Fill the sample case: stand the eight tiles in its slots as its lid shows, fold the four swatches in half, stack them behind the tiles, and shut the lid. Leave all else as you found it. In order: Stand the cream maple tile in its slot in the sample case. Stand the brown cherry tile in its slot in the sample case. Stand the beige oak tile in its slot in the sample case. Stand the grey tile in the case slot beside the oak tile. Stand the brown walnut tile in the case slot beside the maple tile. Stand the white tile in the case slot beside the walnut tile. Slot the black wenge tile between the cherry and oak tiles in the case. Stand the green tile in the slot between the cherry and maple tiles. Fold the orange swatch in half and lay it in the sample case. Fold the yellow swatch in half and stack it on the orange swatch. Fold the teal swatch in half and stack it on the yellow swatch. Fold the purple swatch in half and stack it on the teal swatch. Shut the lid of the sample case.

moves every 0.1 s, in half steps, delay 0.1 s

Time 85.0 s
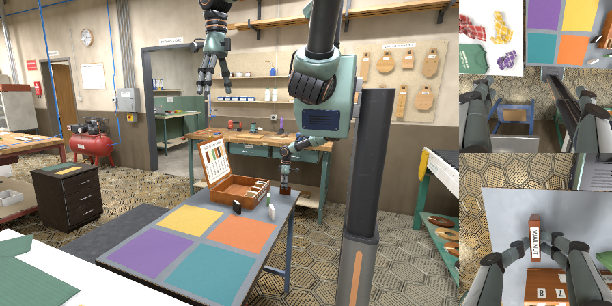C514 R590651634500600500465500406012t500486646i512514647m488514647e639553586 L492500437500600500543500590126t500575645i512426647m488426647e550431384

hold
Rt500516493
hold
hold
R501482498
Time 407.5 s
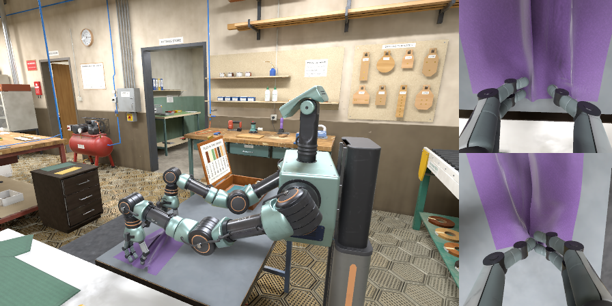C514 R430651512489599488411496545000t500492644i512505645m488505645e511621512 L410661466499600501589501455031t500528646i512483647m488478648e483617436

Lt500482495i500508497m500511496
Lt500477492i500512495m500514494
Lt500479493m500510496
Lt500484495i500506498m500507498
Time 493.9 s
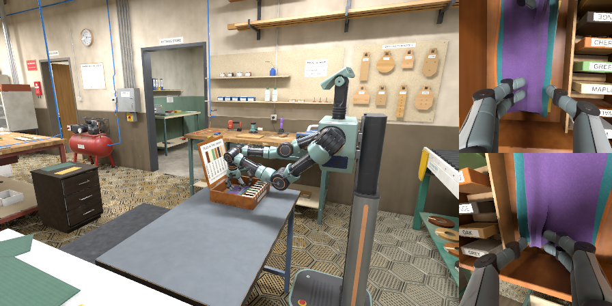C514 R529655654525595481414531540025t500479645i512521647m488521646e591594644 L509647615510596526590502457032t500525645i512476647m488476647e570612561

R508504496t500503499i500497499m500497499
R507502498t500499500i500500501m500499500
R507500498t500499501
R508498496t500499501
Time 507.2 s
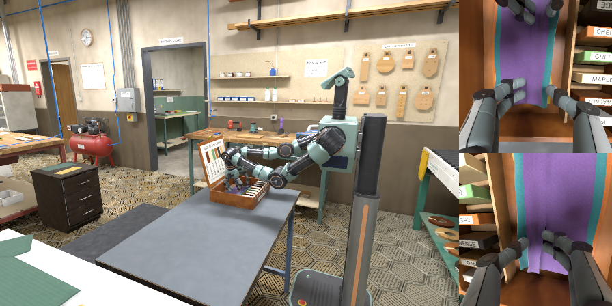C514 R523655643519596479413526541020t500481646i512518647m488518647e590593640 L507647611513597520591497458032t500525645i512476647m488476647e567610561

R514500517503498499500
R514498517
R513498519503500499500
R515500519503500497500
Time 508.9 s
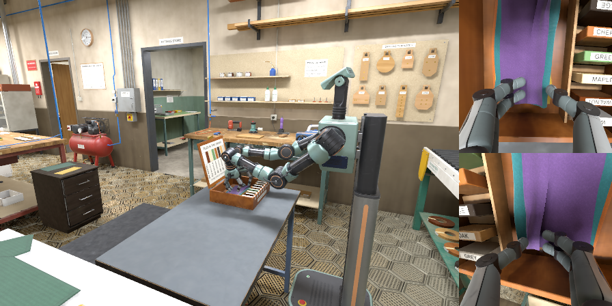C514 R529656654524595482414530541024t500479646i512520647m488520647e592595644 L507647611513597520591497458032t500525645i512476647m488476647e567610561

hold
R506500500
R507502498
R507504498
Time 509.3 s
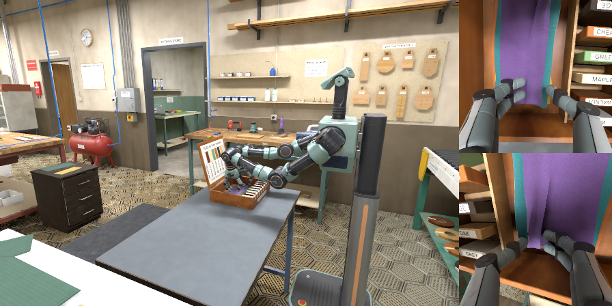C514 R529656654525595482414531540025t500479646i512521647m488521647e592594644 L507647611513597520591497458032t500525645i512476647m488476647e567610561

R505504497
hold
R503500499
hold
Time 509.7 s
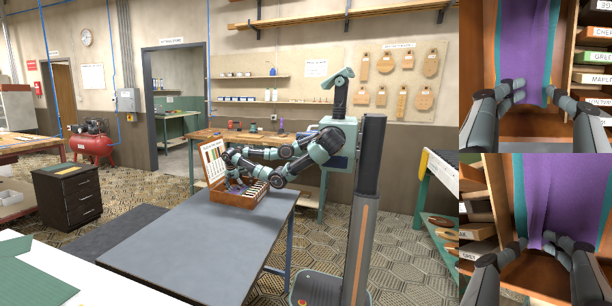C514 R529657654525595482414531540025t500479646i512520647m488520647e592595644 L507647611513597520591497458032t500525645i512476647m488476647e567610561

hold
hold
R507498498
R508498496501500498500
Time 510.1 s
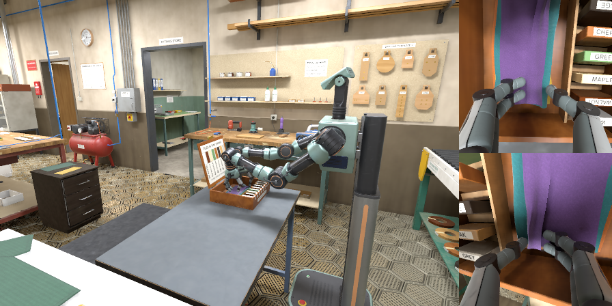C514 R529657654525595482414530541024t500479646i512520647m488520647e592595644 L507647611513597520591497458032t500525645i512476647m488476647e567610561

R508498496
R508498496
R509498497
R509498497i500500499
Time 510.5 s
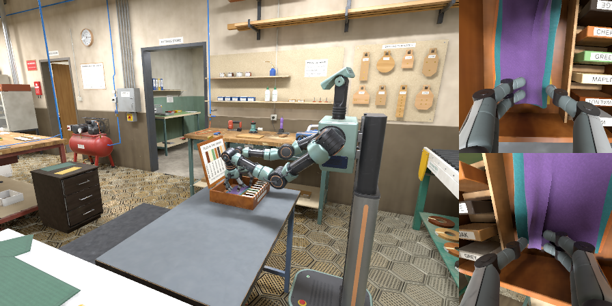C514 R530657653526595482414531541024t500479646i512520647m488520647e592596643 L507647611513597520591497458032t500525645i512476647m488476647e567610561

R509498497
R508496496
R508496496
R508496496i500500501
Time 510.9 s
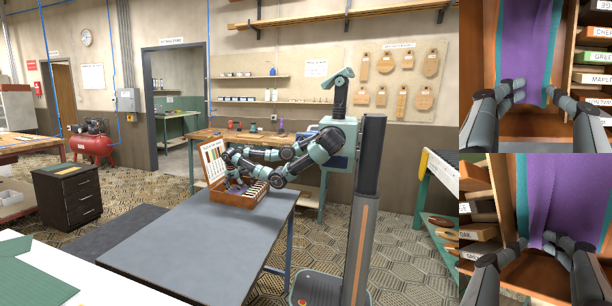C514 R531657653526595482414531541024t500479646i512520646m488520647e593598642 L507647611513597520591497458032t500525645i512476647m488476647e567610561

R508496496502500501500
R507494498
R505492497501500503500
R505492497
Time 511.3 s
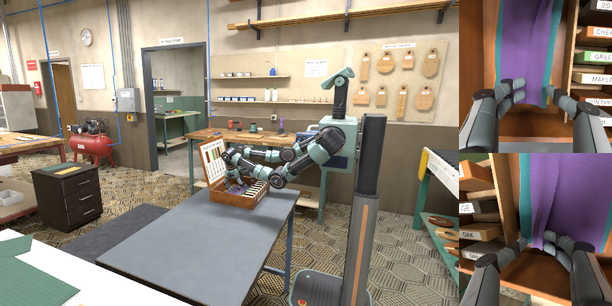C514 R532656653525595483414530541024t500479646i512520647m488520647e595600641 L507647611513597520591497458032t500525645i512476647m488476647e567610561

hold
hold
hold
R504496499501500503500
R504494499503500505500
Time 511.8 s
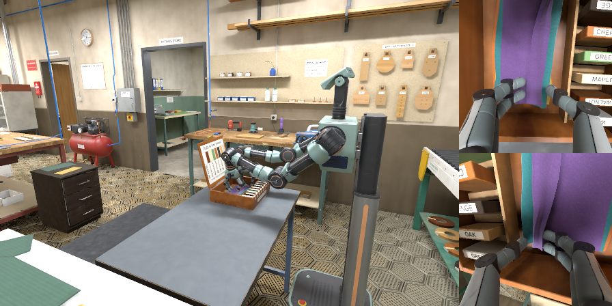C514 R532656653524596484413529541024t500479646i512520647m488520647e595601641 L507647611513597520591497458032t500525645i512476647m488476647e567610561

R505492497502500507500
R505492497503500505500
R503494497503500505500
R502498494
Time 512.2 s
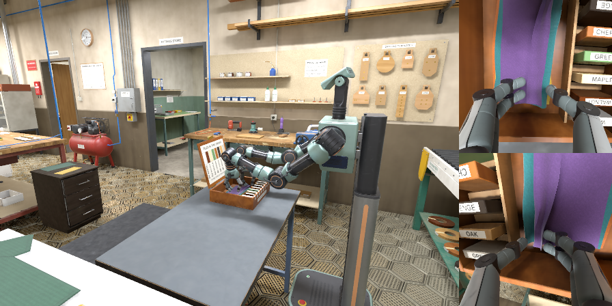C514 R533655652521597485412525541024t500479646i512520647m488520647e597604639 L507647611513597520591497458032t500525645i512476647m488476647e567610561

R501498492
R499498491
R499498491
R498500493
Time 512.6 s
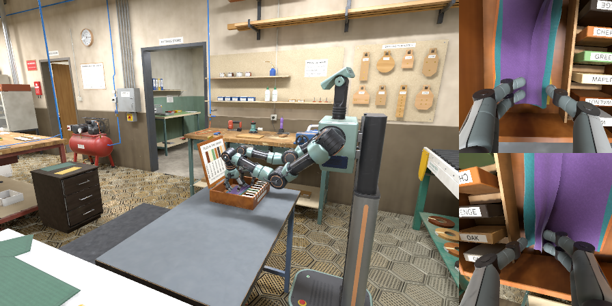C514 R532655651520597485412525541024t500479646i512520647m488520647e597604638 L507647611513597520591497458032t500525645i512476647m488476647e567610561

R498500493
R498500493
R499500491
R499500491
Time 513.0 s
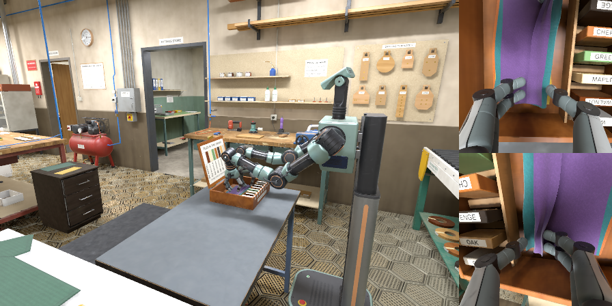C514 R531655649520597485412525541024t500479646i512520647m488520647e597604637 L507647611513597520591497458032t500525645i512476647m488476647e567610561

R499498491
R499498491
R499500491499500497500
R499500491
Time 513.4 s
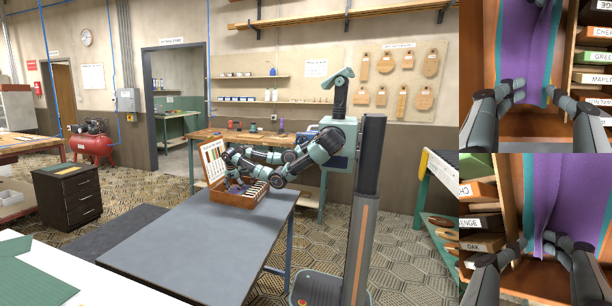C514 R530656648521597485413525541024t500479646i512520647m488520647e596603637 L507647611513597520591497458032t500525645i512476647m488476647e567610561

R498500493
R498500493
R500498494
hold
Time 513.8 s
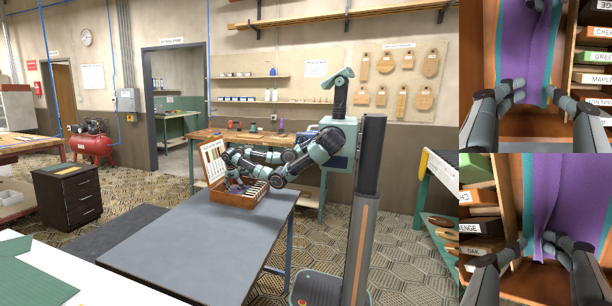C514 R530656646521597485413526541024t500479646i512520647m488520647e595601637 L507647611513597520591497458032t500525645i512476647m488476647e567610561

hold
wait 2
R501498503499500497500t500503500i500497500m500497500
R499496502t500504499i500497499m500498499
R495494503499500496500t500504500i500496500m500497500
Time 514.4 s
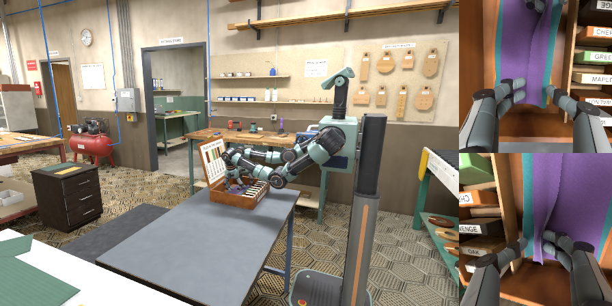C514 R529656647522596484413527541021t500481646i512519647m488519646e594600637 L507647611513597520591497458032t500525645i512476647m488476647e567610561

R496494501497498495500t500502500i500498500m500499500
R497494503t500504498i500496499m500497499
R499498502500500500500t500505500i500495500m500496500
R497498501501500503500i500495500
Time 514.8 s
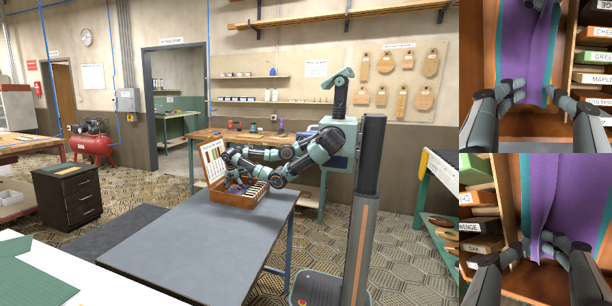C514 R528655647525595483413530540013t500485644i512515646m488516646e592596639 L507647611513597520591497458032t500525645i512476647m488476647e567610561

R498500499501500504500m500497501
R500500500503500505500t500504500i500495500m500496500
R503500499503500505500t500505500i500495500m500495500
R503498499i500495500m500495500
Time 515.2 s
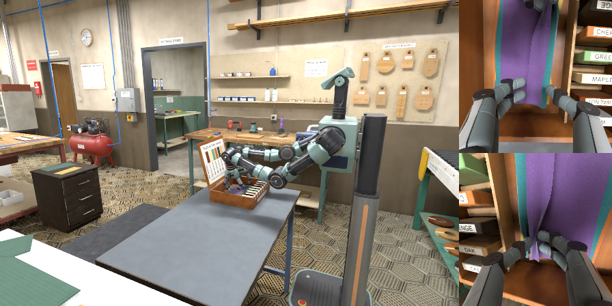C514 R527656647522596485413526541004t500490645i512510647m488512646e592597638 L507647611513597520591497458032t500525645i512476647m488476647e567610561

Rt500504500i500495500m500495500
Rt500505500i500495500m500495500
Ri500495500m500495500
Rt500505500i500494500m500495500
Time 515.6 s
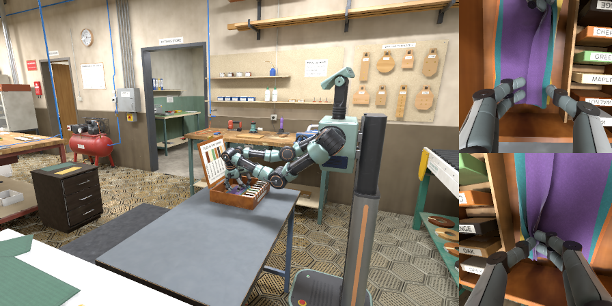C514 R527656647522596485412526541000t500493646i512506648m488507647e593598638 L507647611513597520591497458032t500525645i512476647m488476647e567610561

Rt500506500i500494499m500494500
Rt500502499i500496498m500496499
Rt500507497i500492497m500495498
Rt500511495i500489496m500492497
Rt500513494i500488495m500491496
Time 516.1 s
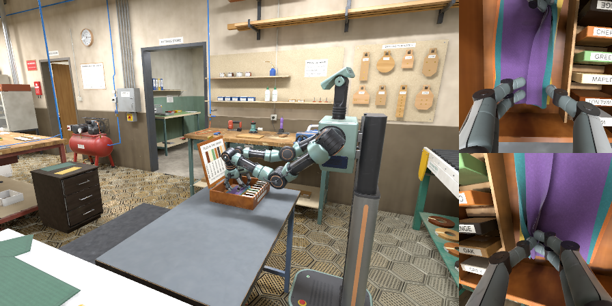C514 R527656647522596485412526541000t500493647i512505648m488504647e593598638 L507647611513597520591497458032t500525645i512476647m488476647e567610561

Rt500513494
hold
hold
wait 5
R505498497499500502500t500506497i500495497m500496498
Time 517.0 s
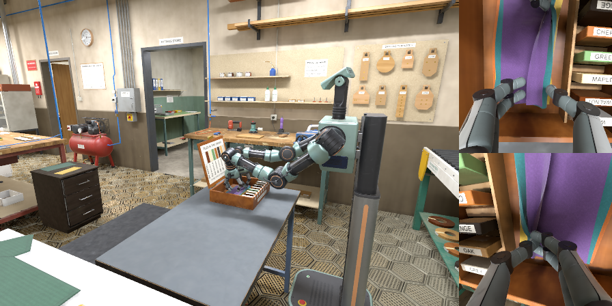C514 R527656647522596485412526541000t500498645i512500647m488502646e593598638 L507647611513597520591497458032t500525645i512476647m488476647e567610561

R507498498501500504500t500496499i500505499m500505499
R509498497501500504500t500485500i500515500m500514500
R509496497501502504500t500482501i500516500m500516501
R508496496i500515501m500514501
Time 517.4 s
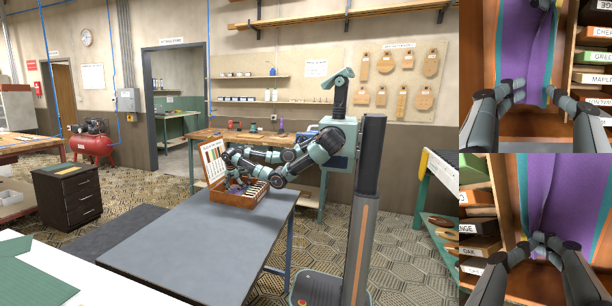C514 R528656647519597485412523541006t500487645i512511646m488512646e595602637 L507647611513597520591497458032t500525645i512476647m488476647e567610561

R507498498501500503500
R505498497
R507498498
hold
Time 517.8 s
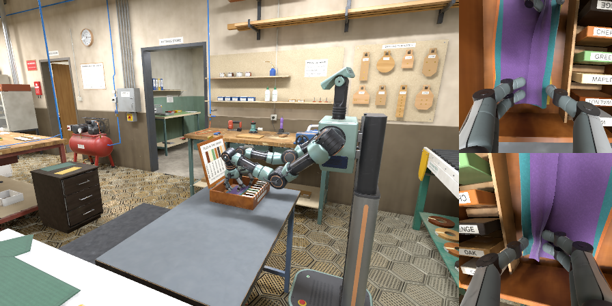C514 R529656647518597485412522541021t500480646i512519647m488519647e596603636 L507647611513597520591497458032t500525645i512476647m488476647e567610561

hold
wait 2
R501500498 L503500499
Re496478505 Le497484497
R503498499e496468505 Le499474496
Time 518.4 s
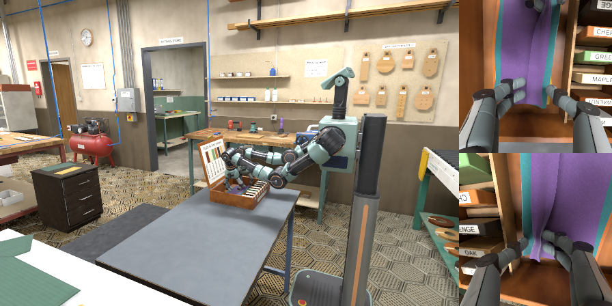C514 R529656646518597485412522541022t500480646i512519647m488519647e596602636 L507647611513597520591497458032t500525645i512476647m488476647e567610560

R504496501500500500500e498460508 L502498501500500500500e499468496
Re498466508 L503500499e499472496
Re496466507 Le499474496
R503496499 L503498499
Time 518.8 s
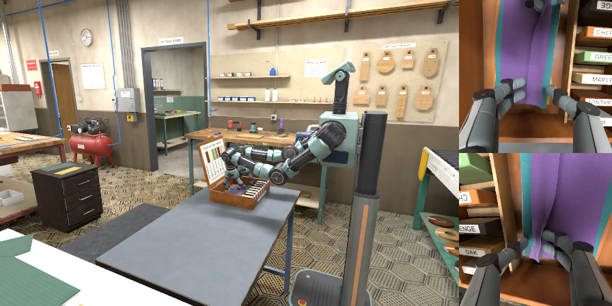C514 R529656647518597485412523541022t500480646i512519647m488519647e596596637 L507647611513597520591496458032t500525645i512476647m488476647e568604560

R503496499e497484503 Le498488499
hold
hold
R503498499
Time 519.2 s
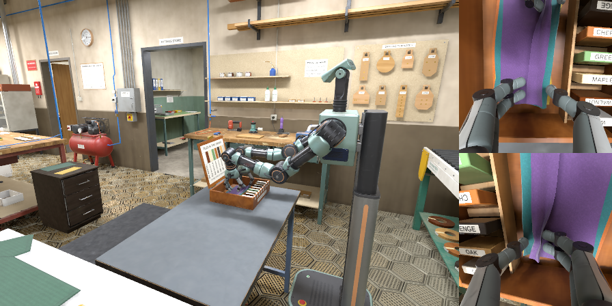C514 R529656647518597485412523541022t500480646i512519647m488519647e596594637 L508647611513597520591496458032t500525645i512476647m488476647e568603559

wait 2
R503496499501500498500m500499500
R503494499499500497500
R503492499499500497500
R503492499499500497500t500503500i500497500m500497500
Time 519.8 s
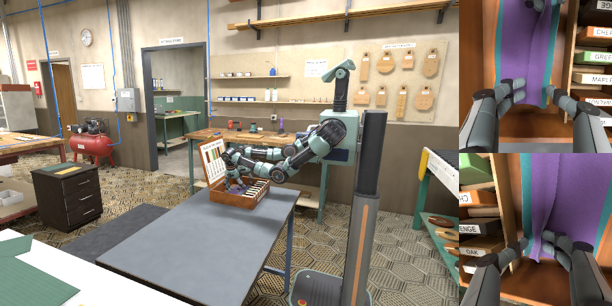C514 R529655647519597485412524541021t500480646i512519647m488519646e595593637 L507647611513597520591496458032t500525645i512476647m488476647e568603559

R503492499499500497500t500504498i500497499m500498499
R502492501499500497500t500503500i500497500m500498500
R502494501499500497500t500503499i500498499m500498499
R502494501499500497500t500500501i500499501m500499501
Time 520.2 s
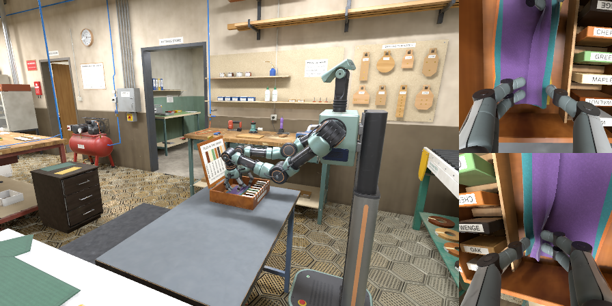C514 R529654647521596484413526541016t500483645i512516646m488516646e594591638 L507647611513597520591496458032t500525645i512476647m488476647e568603559

R503496503t500502500i500498500m500498500
Rt500499500i500500501m500500501
R505498504
R507498504t500499500i500501500
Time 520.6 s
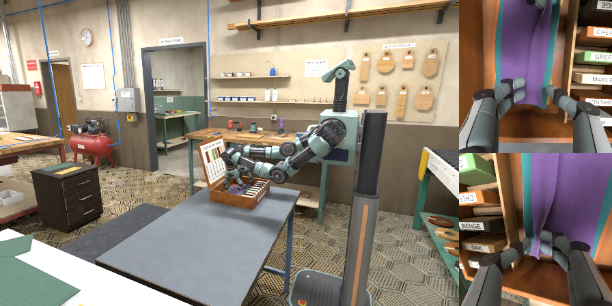C514 R529654647522596484413527541014t500484645i512515647m488515647e594590639 L507647611513597520591496458032t500525645i512476647m488476647e568603559

R508500507
R508500507
R506500506
R506500506
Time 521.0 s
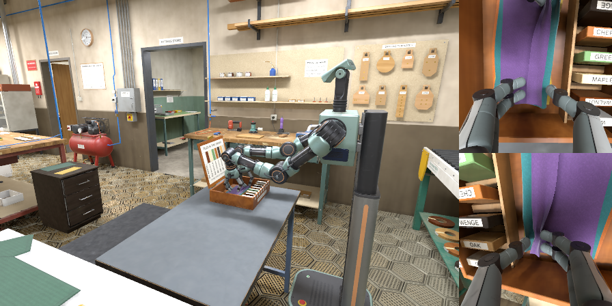C514 R530654649522596484413527541015t500483645i512516647m488516647e594591640 L507647611513597520591496458032t500525645i512476647m488476647e568603559

R508500507
R508500507
R508500507
R506500506
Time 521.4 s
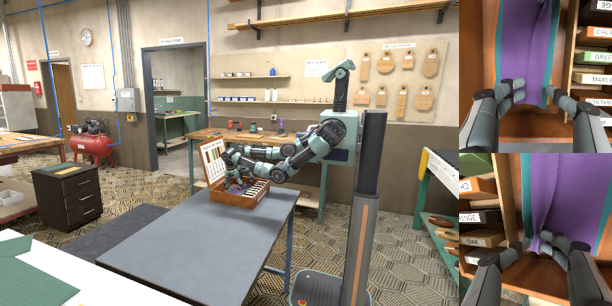C514 R530655650522596484413527541015t500483645i512516647m488516647e595592640 L507647611513597520591496458032t500525645i512476647m488476647e568603559

R506500506
R507500504
hold
R504498501
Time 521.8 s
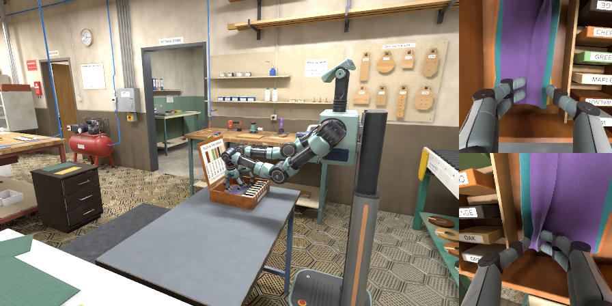C514 R531655652522596484413527541015t500483645i512516647m488516647e596593641 L507647611513597520591496458032t500525645i512476647m488476647e568603559

hold
hold
R500496500 L506502506492502498500t500496500i500503500m500503500
R497496503 L510504514483502493500t500497499i500502499m500503499
